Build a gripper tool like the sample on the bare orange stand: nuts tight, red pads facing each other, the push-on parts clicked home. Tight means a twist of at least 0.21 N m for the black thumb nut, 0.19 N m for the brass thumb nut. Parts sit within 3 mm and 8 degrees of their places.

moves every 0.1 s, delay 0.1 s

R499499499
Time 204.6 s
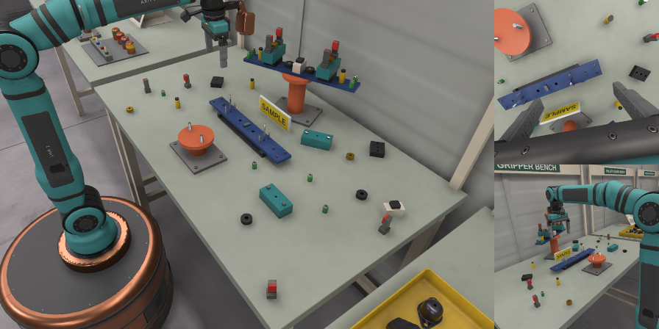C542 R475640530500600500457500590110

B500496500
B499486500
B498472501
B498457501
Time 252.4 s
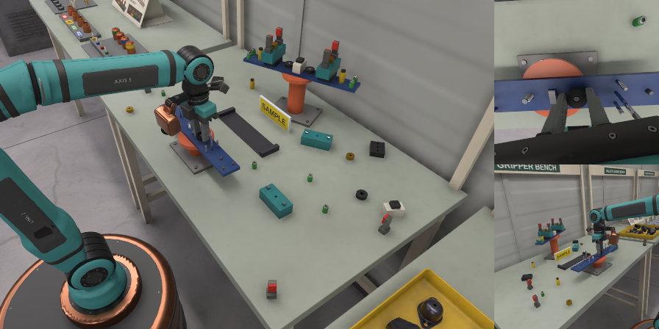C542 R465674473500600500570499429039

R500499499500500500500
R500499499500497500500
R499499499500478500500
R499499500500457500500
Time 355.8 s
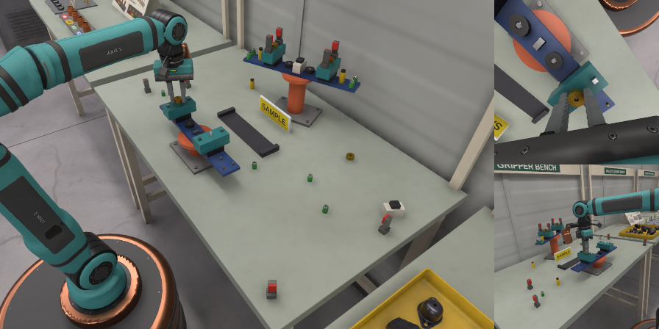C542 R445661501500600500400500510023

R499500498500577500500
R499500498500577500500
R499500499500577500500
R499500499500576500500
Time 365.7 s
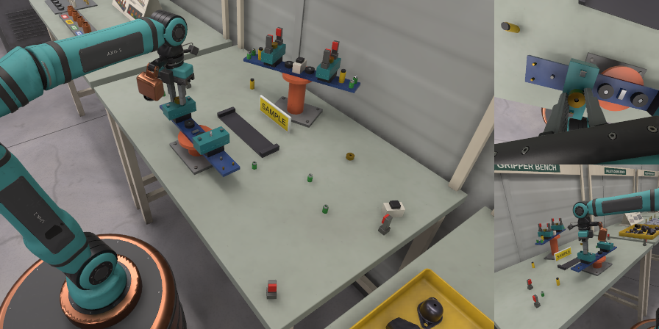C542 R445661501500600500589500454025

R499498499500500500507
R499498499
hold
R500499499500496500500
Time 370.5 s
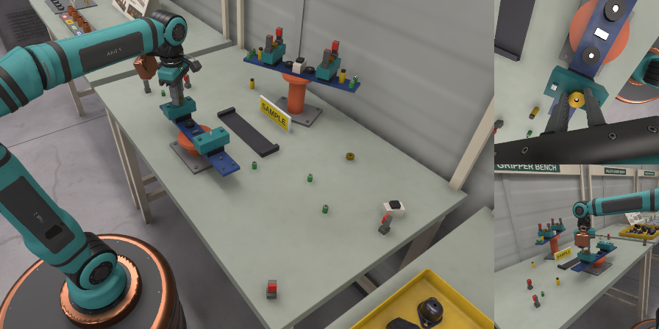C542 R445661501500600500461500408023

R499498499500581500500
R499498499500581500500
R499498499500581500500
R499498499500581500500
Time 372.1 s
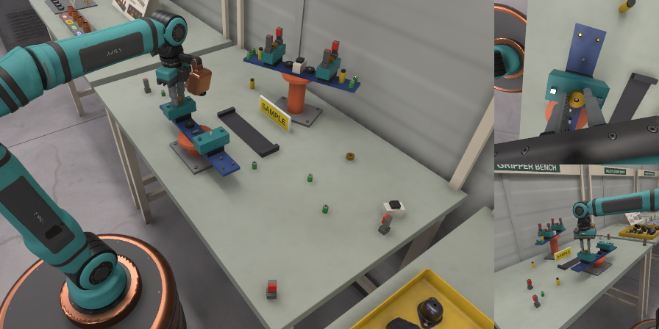C542 R445661501500600500564500576023

R499498499500581500500
R499498499500581500500
R499498499500580500500
R499498499500577500500
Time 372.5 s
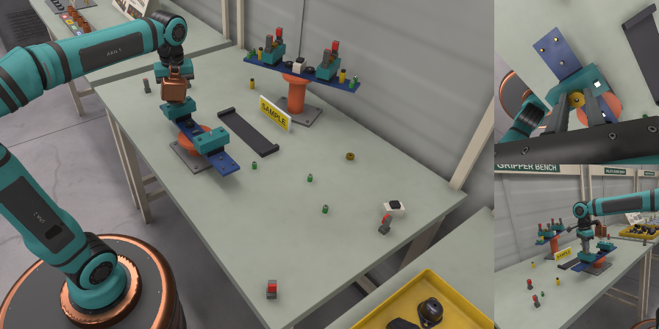C542 R445661501500600500599500514023

R499498499500557500500
R499498499500535500500
hold
hold
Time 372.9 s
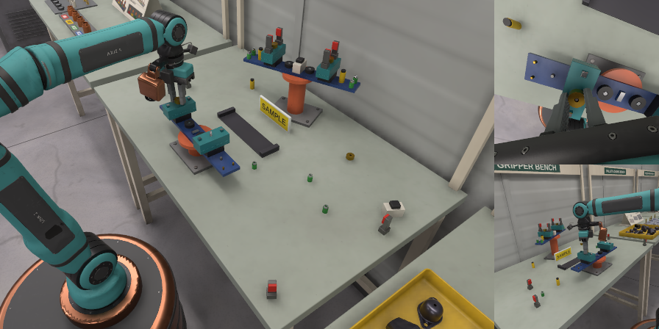C542 R445661501500600500590500457023

hold
hold
R499498499500500500510
R499498499500500500509
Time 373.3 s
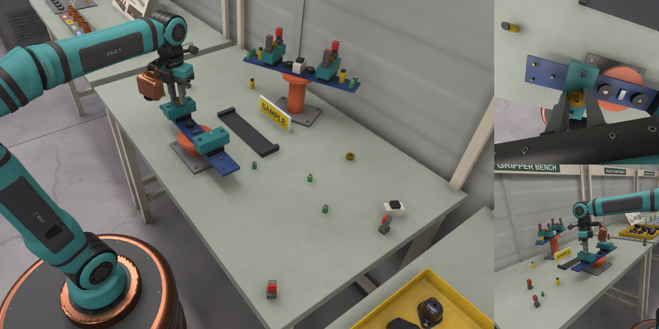C542 R445661501500600500589500455034

hold
hold
R500499500500496500500
R499499500500477500500
R499499499500454500500
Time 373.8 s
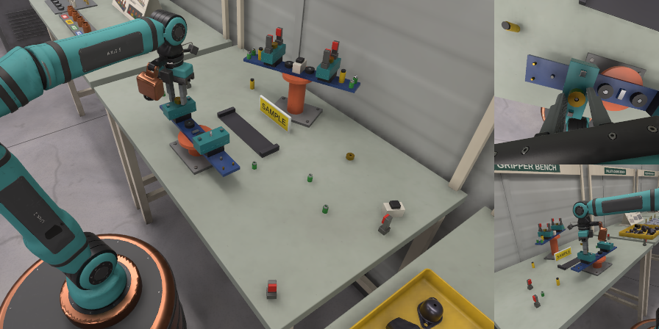C542 R445661501500600500590500456032

R499499499500435500500
R499499499500425500500
R499499499500421500500
R499499500500420500500
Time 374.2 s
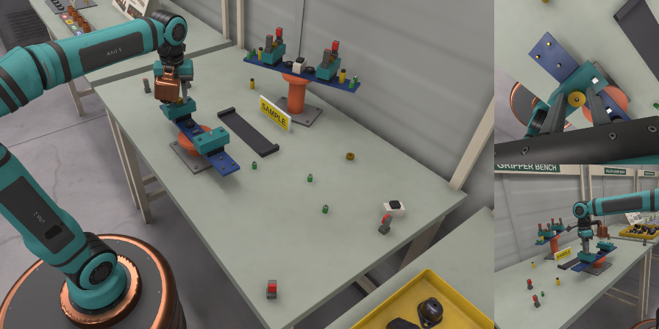C542 R445661501500600500596500527032

R499499499500419500500
R499499499500419500500
R499499499500419500500
R499499499501419500500
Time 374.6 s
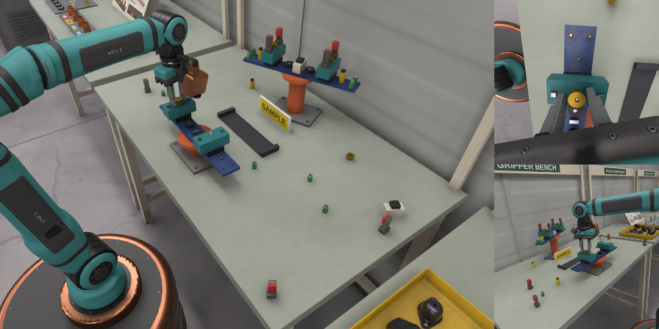C542 R445661501500600500554501584032

R499499499501419500500
R500499499501419500500
R500498499501420500500
R500499499500420500500
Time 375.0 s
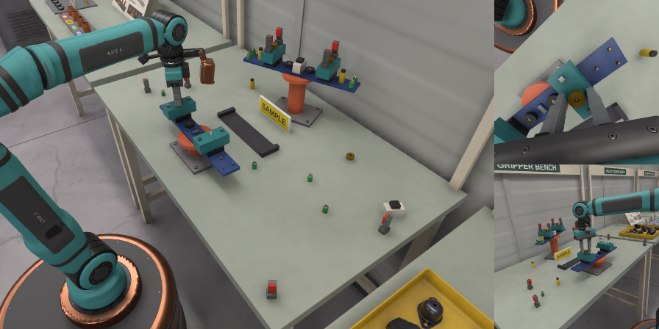C542 R445661501500600500464500593032

R499499499500420500500
R499499499500419500500
R499499499501419500500
R499499499501419500500
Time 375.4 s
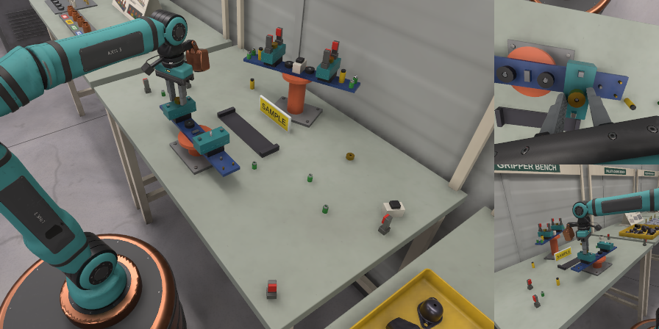C542 R445661501500600499411500546032

R499499500501419500500
R499499500500419500500
R500499500500419500500
R500499499500419500500
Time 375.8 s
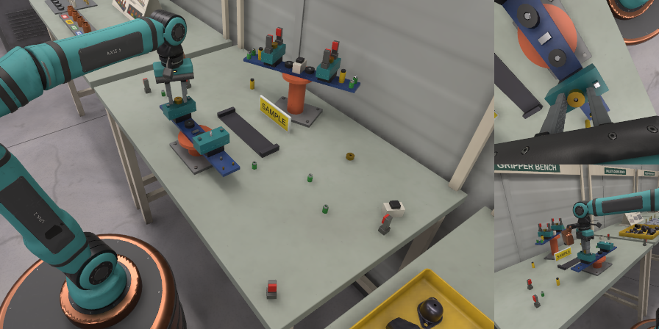C542 R445661501500600500411500455032

R500499499500419500500
R499499499500419500500
R499499499500420500500
R499499500500420500500
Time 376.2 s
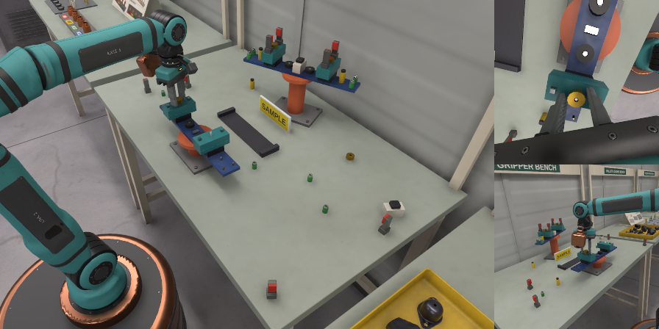C542 R445661501500600500463500407032

R499499499499420500500
R500499500499423500500
R500499499499442500500
R500499500500465500500
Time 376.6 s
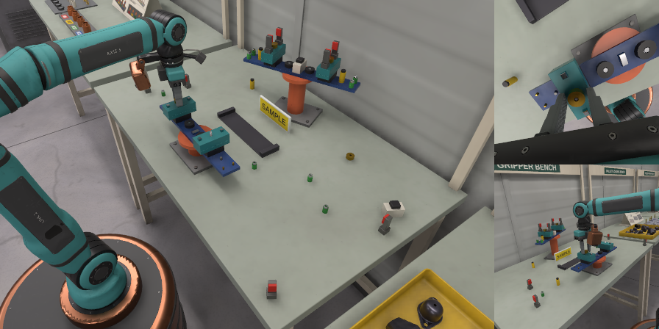C542 R445661501500600500542500409032

R499499499
R499499499500495500468
hold
hold
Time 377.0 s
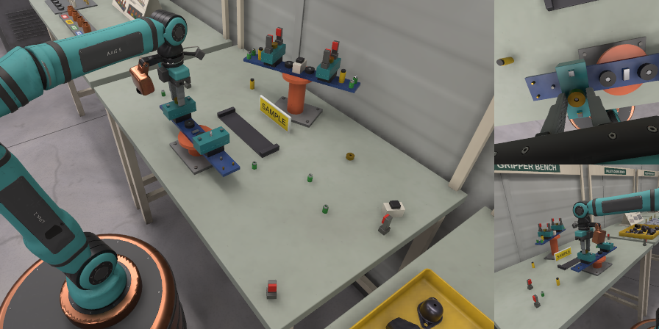C542 R445661501500600500560500420025

hold
R499499499500504500500
R499499499500523500500
R499499499500546500500
R499499499500565500500
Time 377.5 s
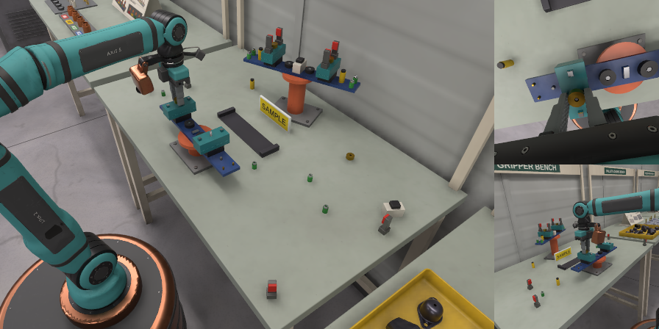C542 R445661501500600500553500415025

R499499499500575500500
R499499499500578500500
R499499499500580500500
R499499499500581500500
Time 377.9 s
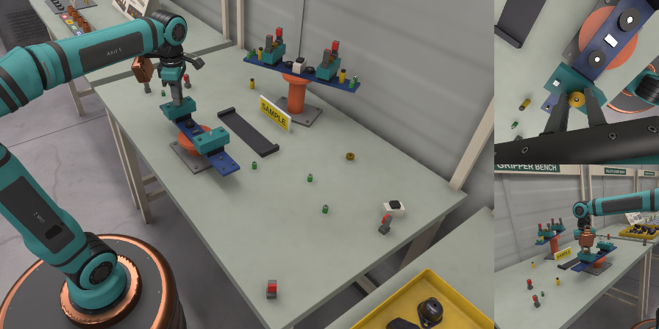C542 R445661501500600500471500404025

R499498499500581500500
R499498499500581500500
R499498499500581500500
R499498499500581500500
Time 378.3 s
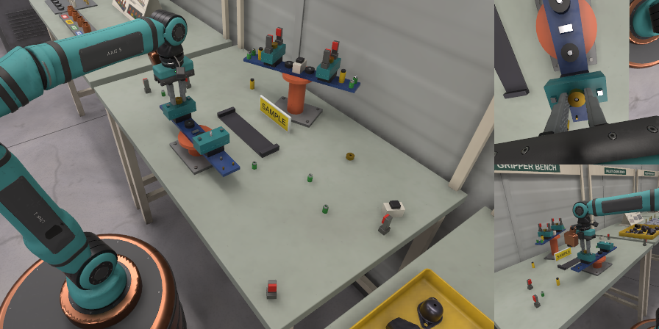C542 R445661501500600500414500448025

R499498499500581500500
R499498499500581500500
R499498499500581500500
R499498499500581500500
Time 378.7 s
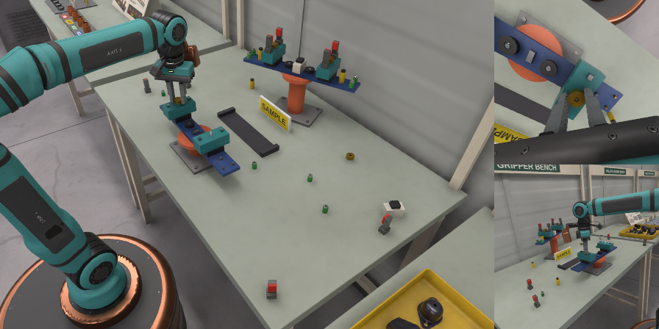C542 R445661501500600500404500529025

R499498499500581500500
R499498499500580500500
R499498499500580500500
R499498499500581500500
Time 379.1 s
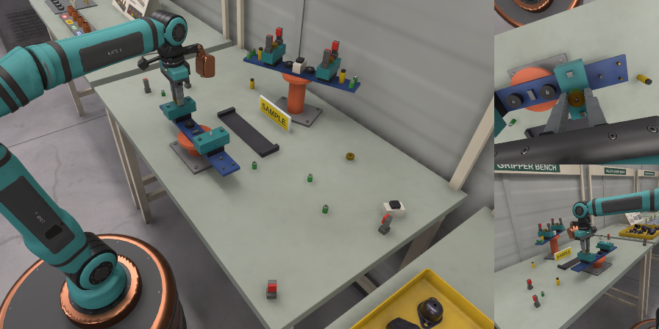C542 R445661501500600500466500594025

R499498499500581500500
R499498499500581500500
R499498499500581500500
R499498499500581500500
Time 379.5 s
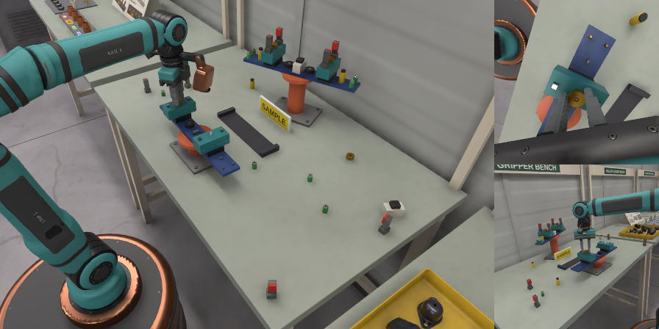C542 R445661501500600500538500593025

R499498499500581500500
R499498499500581500500
R499498499500581500500
R499498499500581500500
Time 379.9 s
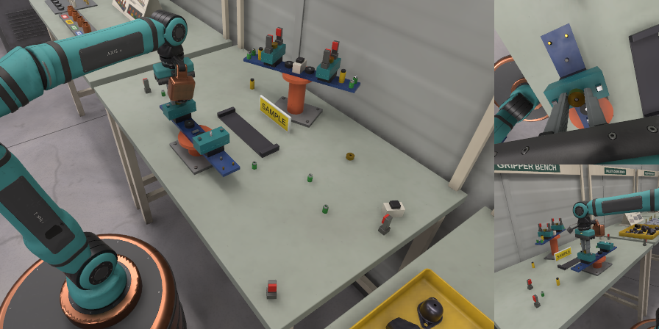C542 R445661501500600500597500524025

R499498499500577500500
R499498499500557500500
R499498499500535500500
hold
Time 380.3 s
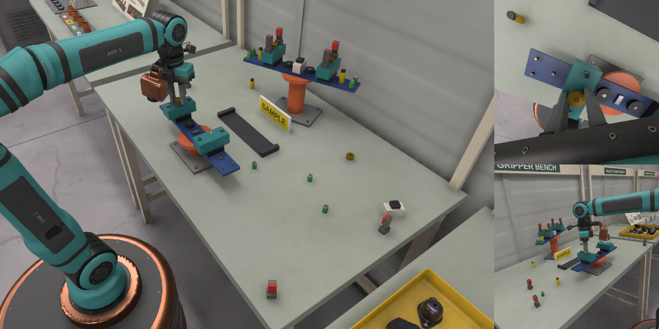C542 R445661501500600500591500459025

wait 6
R499497499
hold
hold
R499497499500500500510
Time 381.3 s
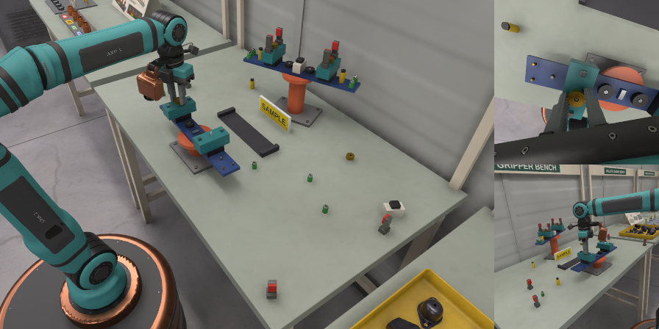C542 R445661501500600500589500454025

R499497499500500500507
hold
hold
R499499500500488500500
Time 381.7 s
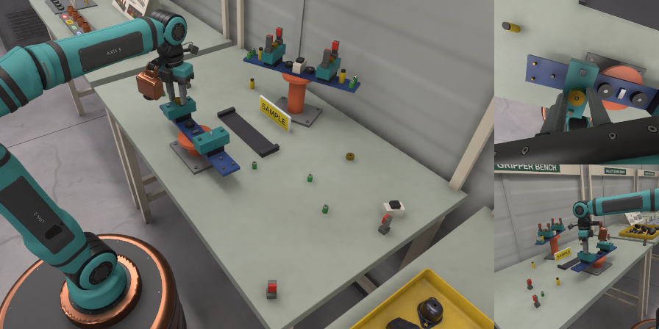C542 R445661501500600500589500454032

R499499499500467500500
R499499499500446500500
R499499499500433500500
R499499499500427500500
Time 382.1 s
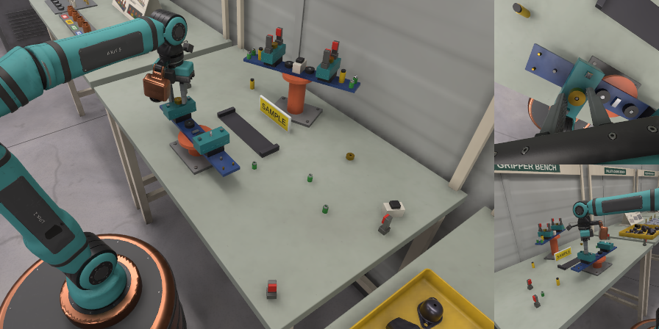C542 R445661501500600500599500485032

R499499500500425500500
R499499500500424500500
R499499500500424500500
R499499499501424500500
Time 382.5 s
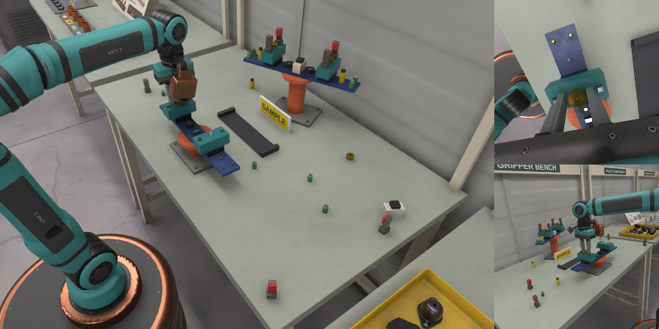C542 R445661501499600500581501558032

R499499499501424500500
R500499499501424500500
R500499499501424499500
R500499499500424499500
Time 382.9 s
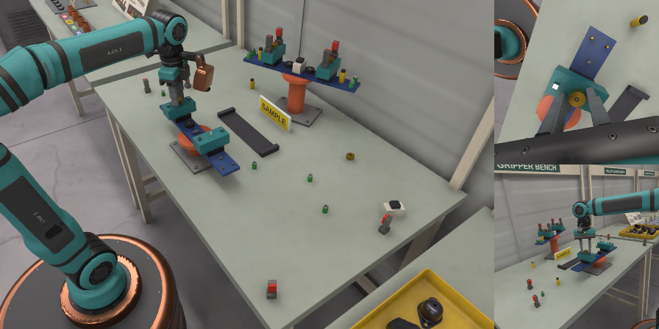C542 R445661501499600500517500599032

R499499499500424500500
R499499499500424500500
R499499499500424500500
R499499499501436500500
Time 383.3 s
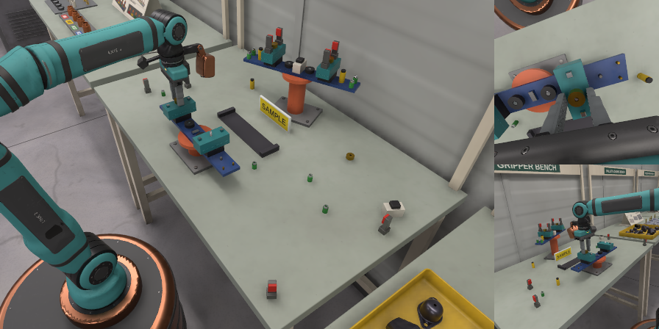C542 R445661501500600499434500575032

R499498499501456500500
hold
hold
R500499499500498500468
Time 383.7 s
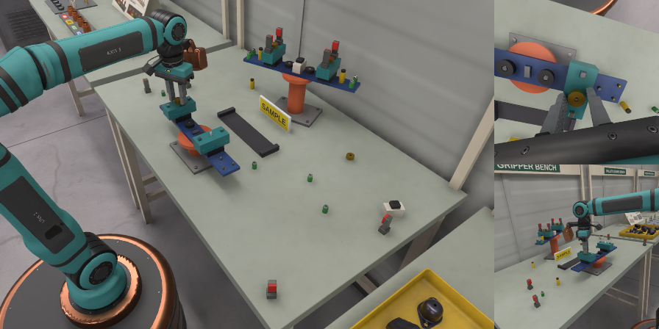C542 R445661501500600500411500546032

hold
hold
R499499499500500500500
R499499499500511500500
R499499499500531500500
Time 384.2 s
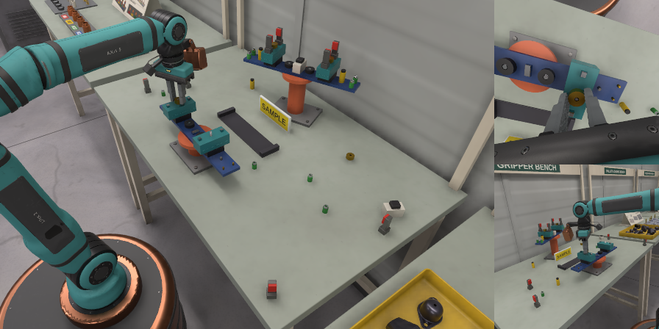C542 R445661501500600500411500546025

R499499499500552500500
R499499499500565500500
R499499499500571500500
R499499499500573500500
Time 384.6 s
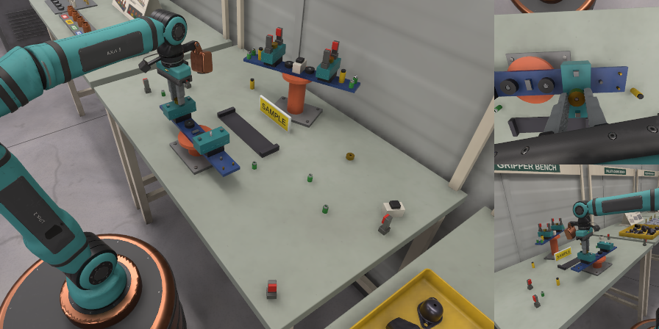C542 R445661501500600500436500577025

R499499499500573500500
R499499499500573500500
R499499499500573500500
R499499499500574500500
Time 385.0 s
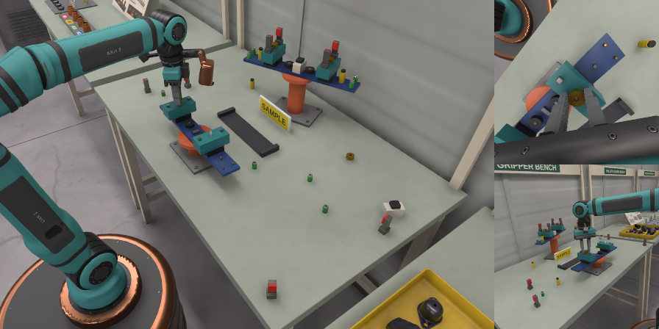C542 R445661501500600500505500600025

R499499499500574500500
R499499499500574500500
R499499499500574500500
R499499498500574500500
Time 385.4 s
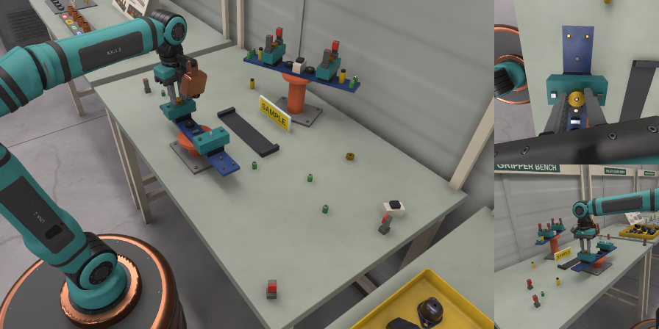C542 R445661501500600500572500569025

R499499498500574501500
R499499498500574501500
R499499498500563501500
R499499499500543501500
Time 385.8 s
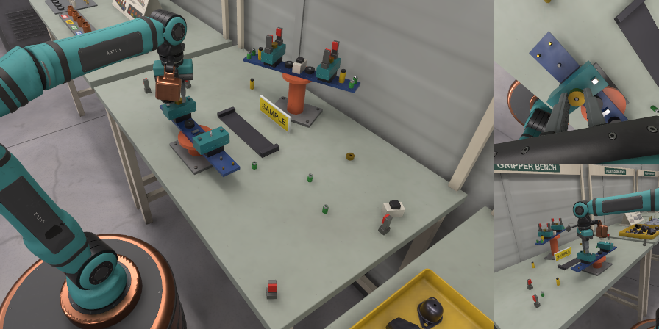C542 R445661501500600500600500492024

hold
R499499500500510500500
hold
hold
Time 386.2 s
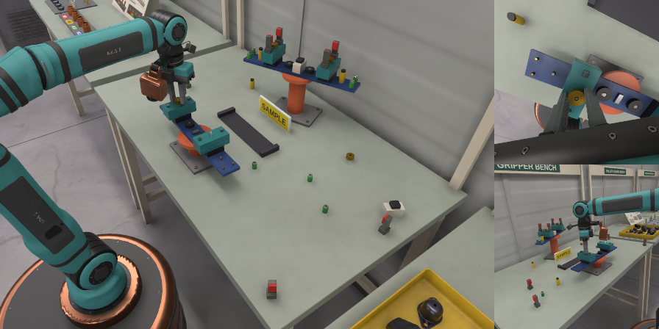C542 R445661501500600500594500465025

hold
hold
R499499499500501500510
R499499499500501500507
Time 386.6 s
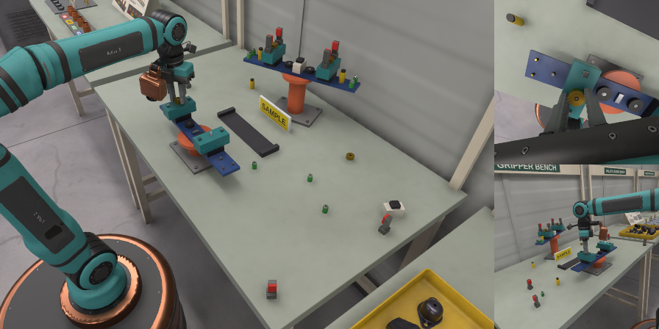C542 R445661501500600500593500464026

hold
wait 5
R499500500
hold
hold
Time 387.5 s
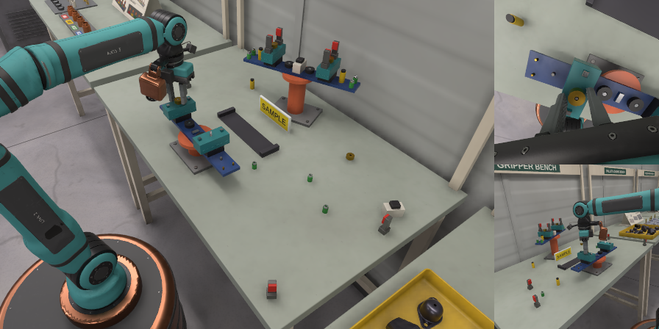C542 R445661501500600500593500464032

R500492499
R502485499500499500500
R513481496500493500500
R527481493500485500516
